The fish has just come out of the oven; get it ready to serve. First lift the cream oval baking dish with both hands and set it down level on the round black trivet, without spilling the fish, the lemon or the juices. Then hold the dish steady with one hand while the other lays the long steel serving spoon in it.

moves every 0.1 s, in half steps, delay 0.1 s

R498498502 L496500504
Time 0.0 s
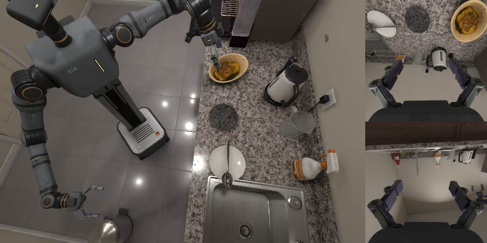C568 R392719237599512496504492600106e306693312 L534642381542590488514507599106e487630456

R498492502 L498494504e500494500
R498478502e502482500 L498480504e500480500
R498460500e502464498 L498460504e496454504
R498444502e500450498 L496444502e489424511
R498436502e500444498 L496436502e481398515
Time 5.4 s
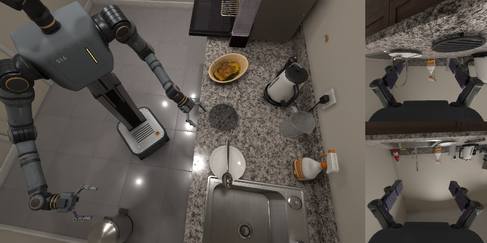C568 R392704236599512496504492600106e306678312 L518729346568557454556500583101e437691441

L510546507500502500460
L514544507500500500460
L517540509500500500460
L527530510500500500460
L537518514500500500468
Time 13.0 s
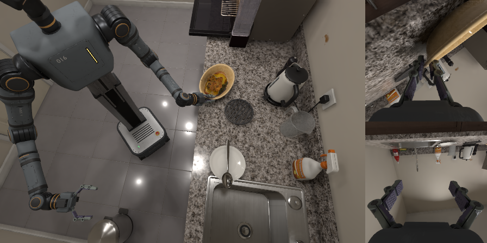C568 R392703237599512496505492600106e306678312 L536737383578553532505443582012e443693430

L465500392496482500500
L465500392496486500500
L465500394496490500500
L467500394496492500500
L467500394
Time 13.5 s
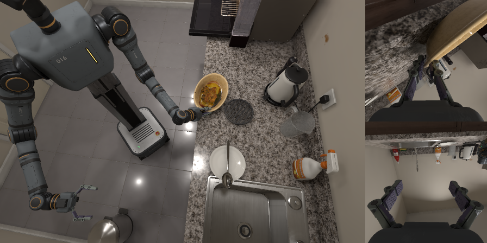C568 R392704236599512496505492600106e306678312 L529737361574553541495442582012e438695403

L467500392
L465500392496502500500
L465500392496504500500
L467500394496508500500
L467500394496510500500
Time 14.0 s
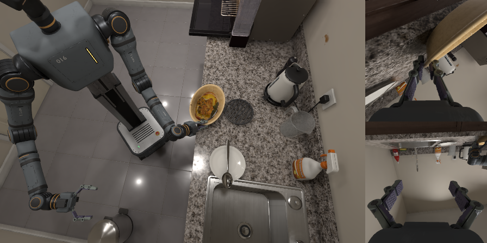C568 R392704236599512496505492600106e306678312 L522737339574552542495442581012e437689384

L469500394496514500500
L469500394496516500500
L470500396496520500500
L472500404496520502500
L477500415496520502500
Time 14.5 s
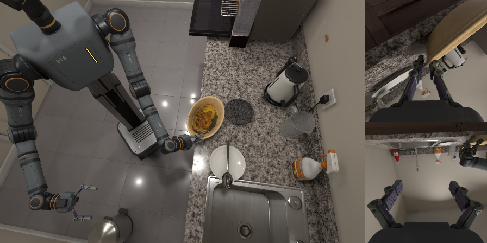C568 R392704236599512496505492600106e306678312 L516737318578552534503442582012e439679369

L482500433496516502500
L487500451496514500500
L492500468
hold
hold
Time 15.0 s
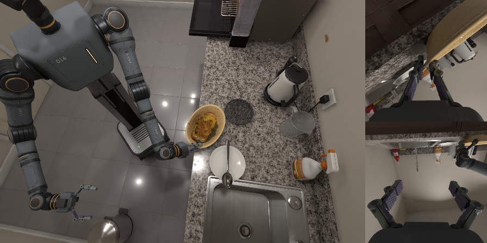C568 R392704236599512496505492600106e306678312 L513737307581553526511443581012e441670360

hold
hold
hold
hold
hold
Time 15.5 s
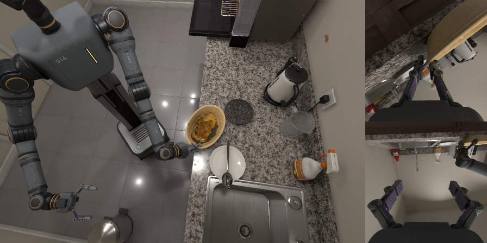C568 R392703237599512496504492600106e306678312 L513737306581553526511443581012e442669359

hold
hold
hold
hold
hold
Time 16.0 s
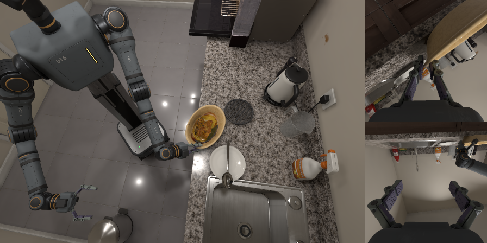C568 R392703237599512496504492600106e306678312 L513737306581553526511443581012e442669359

hold
hold
hold
hold
L500500500498502500522
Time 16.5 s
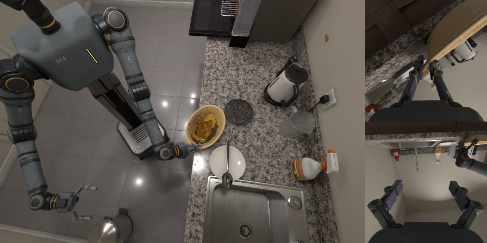C568 R392703237599512496504492600106e306678312 L513737306581553526511443581012e442669359

hold
hold
hold
hold
L498496506498500500500
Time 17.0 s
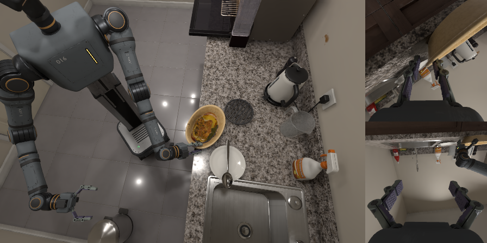C568 R392704236599512496505492600106e305678312 L513737305581553525512443581034e441670359

R500496506500500500460 L498496506
R508492507496498498460 L496484496
R521486511492494496460 L497468486
R539476518484488493500 L511440481490492499500
R553466523477484491460 L531420484478480497500
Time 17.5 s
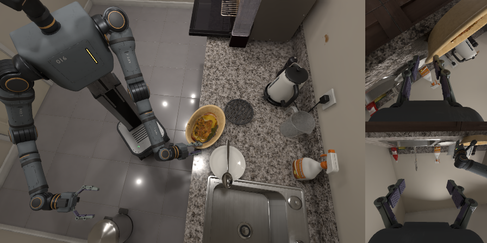C568 R394702237599510498503495600092e306678312 L513734304581553525512444582034e441670359

R568458532471480488460 L558406500464468498500
R576452537465478486465 L575406519456458499500
R583448543463476484500 L588410537450454499500
R583446547463476484500 L595414546448452499500
R583446547465476484500 L599418552448454501500
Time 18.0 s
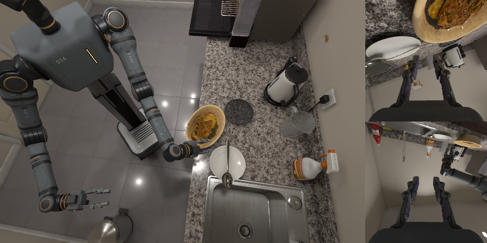C568 R409694243599502512488518598036e316682310 L526716305574560529488469594034e446668360

R581448547465476486500 L600422556448454501500
R581448549465478486500 L600424560450454501500
R579448551465478486500 L600426562448454503500
R579446551467478486500 L598426566448454503500
R577446551467478486500 L596426568448456503500
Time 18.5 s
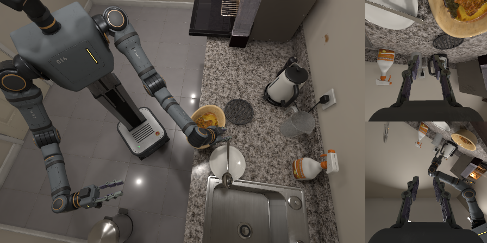C568 R427684253596497528476544587036e331684309 L548701316563573527457504590034e460665365

R577446551467480486500 L594424570448456503500
R575446553467480486500 L591426571448454503466
R575446553467482486500 L587424573448454503500
R573446554467482488500 L581424575448454505500
R573446552467482488500 L575424576448454503500
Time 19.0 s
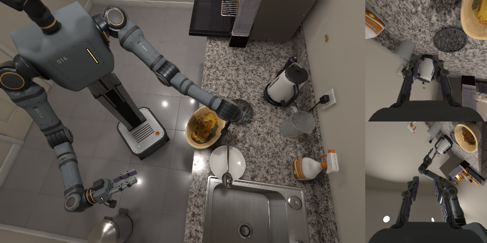C568 R442674262591496541470563571036e347683308 L566687328554582518432530567032e477656373

R571444552469482488500 L571424576448454503500
R571444552469484488500 L565426576448454503500
R569444554469484488500 L561426576448454505500
R569444554469484488500 L555426575446452505500
R569442552469484488500 L551426575448452503500
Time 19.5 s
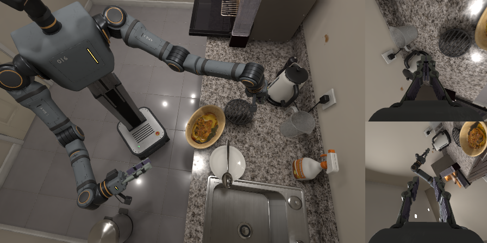C568 R458663272585500553469580550036e363679308 L582672344547588502414545526000e489646385

R569442552469484490500 L547428573448452503500
R567442552469486490500 L542428572448452503500
R567444552469486490500 L538428570448454503500
R565444552469484488500 L536430570448454503500
R565444554467482488500 L534430568448452503500
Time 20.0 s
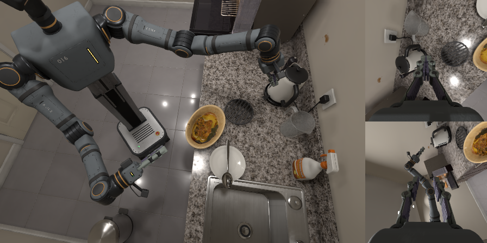C568 R476650284578507563471592525036e378670309 L594656360546587483413541473000e496637396

R565444554467482490500 L532432566448452503500
R566444556465482490500 L532430562448452503500
R565444554463480488500 L530432560448454503500
R557448551463480488500 L527434554450454501500
R547456545465480488500 L523438551452456501500
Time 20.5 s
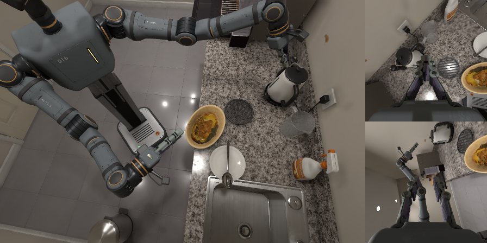C568 R491639295569518570477597497036e392654309 L602642373552579468429520433000e499630407

R532466534471484492500 L518446539460462500500
R519476523478490493500 L512456527468472500500
R507486512 L505472516482482499500
R498492504494498496500
hold
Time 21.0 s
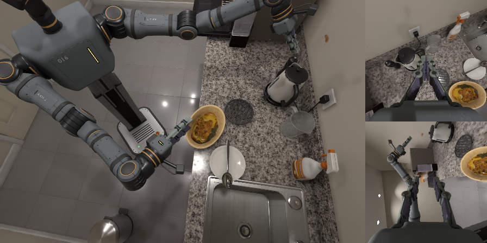C568 R497633301563527573483596478036e398639308 L607633380559571462446500416000e499627412

hold
R494498502500500500500
hold
hold
hold
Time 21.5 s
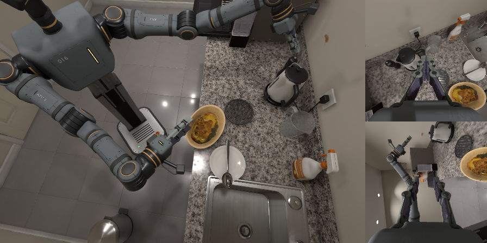C568 R498633301563527573484596478036e398638308 L607633380560571463447500415000e499627413

R492496502 L490496501
R488494503 L486496499
hold
R490496505
hold
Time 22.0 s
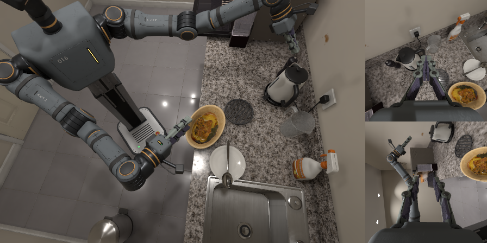C568 R497633301563527573484596478036e398639308 L606633380560571463447501415000e499628413

hold
hold
hold
R494500502 L494500500
R494504502e502498498 L494504500e500502496
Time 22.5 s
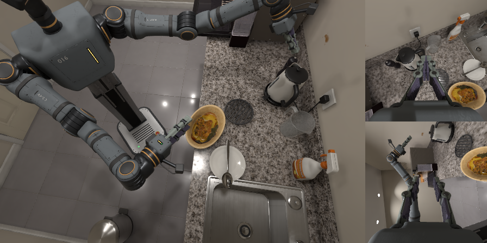C568 R497633301563527573484596478036e398639308 L606633380560571463447501415000e499629413

R494510502e502506498 L494510500e500510496
R494518502e502514498 L494518502e500518496
R494528502e502522498 L494526502e500526494
R494536502e502530498 L494536500e500534494
R494544502e500538498 L494544500e500542496
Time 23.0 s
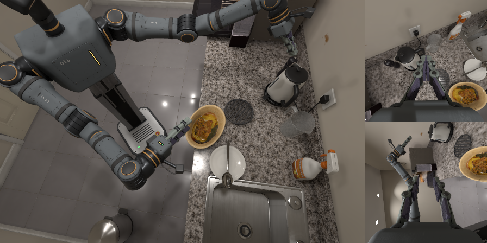C568 R497637301563527573484596478036e398642308 L606637380560571463447501415000e499632413

R494550500e500542498 L494552500e500548498
R494558500e500546498 L494558500e500554500
R494556502e500546498 L494556502e500554500
R494552502e500544498 L494550502e500550496
R494550502e502544498 L494548502e500548496
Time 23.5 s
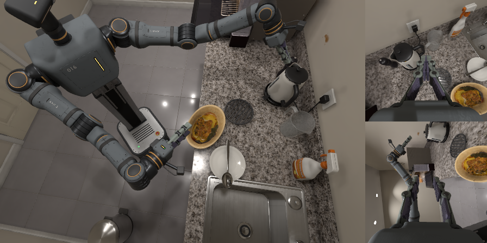C568 R497649301563527573484596478036e398653308 L606648380560571463447501415000e499643414

R494550502e502544498 L494548500e500548494
R494550502e502544498 L494550500e500548494
R494550502e502544498 L494550500e500550494
R494550502e502546498 L494550500e500550496
R494548502e502544498 L494548500e500548494
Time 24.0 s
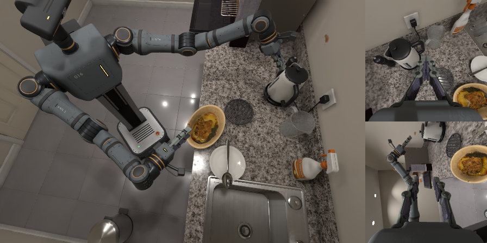C568 R497660301563527573484596478036e398664308 L606659380560571463447501415000e499654414

R494548502e502542498 L494546500e500546494
R494546502e502540498 L494546500e500546494
R494546502e502540498 L494546500e500546496
R494544502e502538498 L494544500e500544494
R496544502e502538498 L494544502e500544496
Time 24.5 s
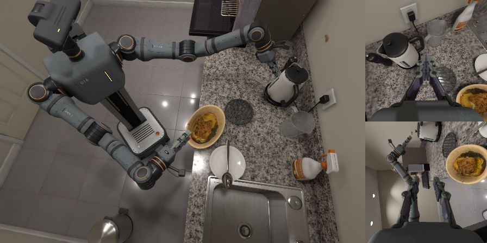C568 R497669301563527573484596478036e398675308 L606669380560571463447501415000e499664414

R496546502e502540498 L494544502e500544494
R494548500e502542498 L494546502e500546494
R494548500e500544498 L496548500e500546494
R494548500e500544498 L496548500e500548494
R494552502e500546498 L494552500e500550496
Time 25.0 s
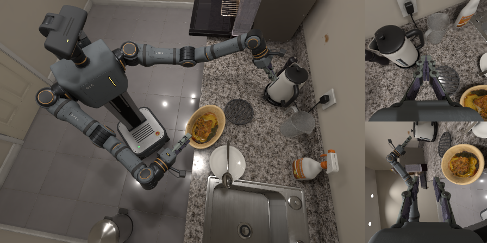C568 R497681301563527573484596478036e398685308 L606680380560571463447501415000e499675414

R494548502e502544498 L494548500e500548496
R496546502e502542498 L494546502e500546496
R496546502e502542498 L494546500e500546494
R496548502e502544498 L494546500e500548494
R494550502e500546498 L496550500e500550496
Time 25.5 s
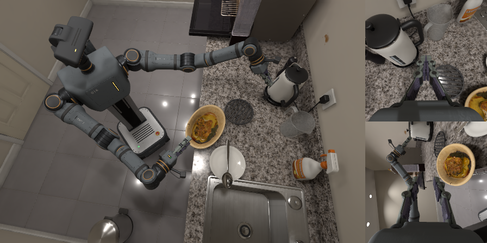C568 R497691301563527573484596478036e398695308 L606691380560571463447500415000e499685414

R494550502e500546498 L496550500e500548496
R494548502e500544498 L496548500e500548496
R496546502e502542498 L494546502e500546496
R496548500e502544498 L494548502e500548496
R496550500e500546498 L494550500e500550496
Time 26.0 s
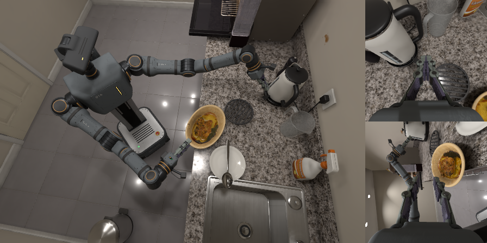C568 R497702301563527573484596478036e398706308 L606702380560571463447500415000e499696414

R494552500e500546498 L496550500e500550496
R494548502e500544498 L496546500e500546496
R494546502e500542498 L496544500e500544496
R496542502e502540498 L494542500e500542494
R496546502e502542498 L494546500e500548496
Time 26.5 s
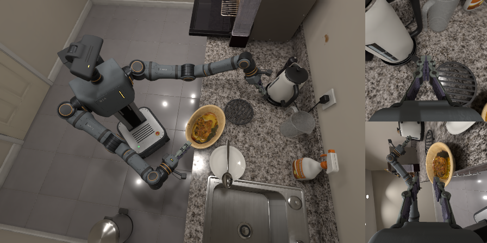C568 R497713301563527573484596478036e398717308 L606712380560571463447501415000e499707414

R496548502e502544498 L496548500e500548496
R496548500e500544498 L496548500e500548496
R496548500e500544498 L496548502e500548496
R494548500e500546498 L494548502e500550496
R494548502e500546498 L496546502e500548496
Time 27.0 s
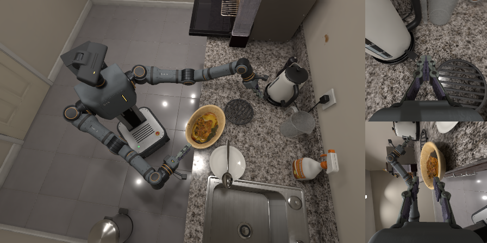C568 R497723301563527573484596478036e398727308 L606723380560571463447501415000e499717414

R496542502e502542498 L496542500e502544494
R496536502e502538498 L496534500e501538490
R496526502e502528498 L496526500e502530492
R496518502e502518498 L496518500e500520494
hold
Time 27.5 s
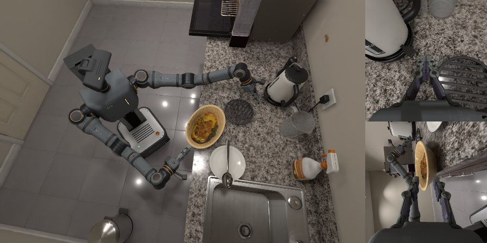C568 R497732301563527573484596478036e398737308 L606731380560571463447501415000e499727413

R494504502
hold
hold
R496500500
hold
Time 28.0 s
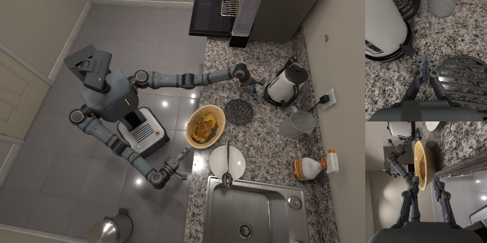C568 R497732301563527573484596478036e398739308 L606732380560571463447501415000e499728413

hold
R505504510500500500497
R513508517
R524512527
R526514532500500502500
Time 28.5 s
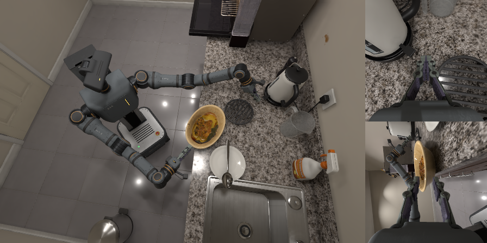C568 R498734303563527573484596478033e399738309 L606732380560571463447501415000e499728413

R524512531
R518508527
R509504517
hold
hold
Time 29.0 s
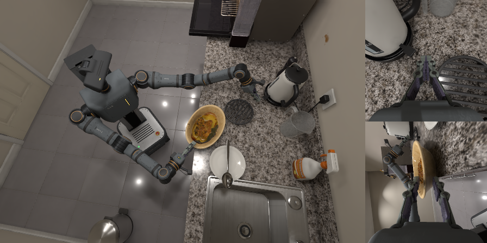C568 R503736308562528573483596478033e401735311 L606732380560571463447501415000e499728413

R496498502500500498467
hold
hold
hold
hold
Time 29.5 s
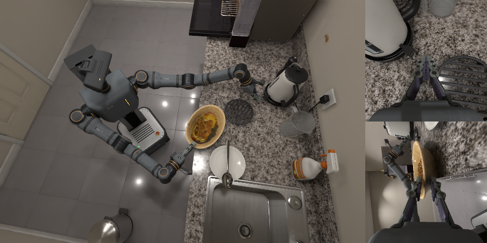C568 R504736308563528573483596478016e401735311 L606732380560571463447501415000e499728413

R494494504
R494494504502500500500
hold
hold
hold
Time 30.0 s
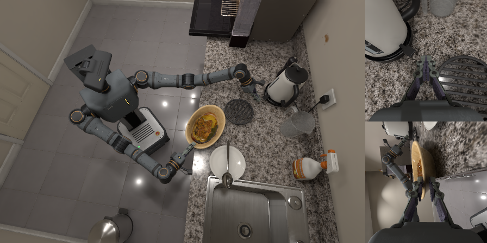C568 R504736308562529573482596477015e401735311 L606732380560571463447501415000e499728413

hold
hold
R488494493 L492512498498500500500
R481494481504502498500 L490526497
R472494466 L488538495
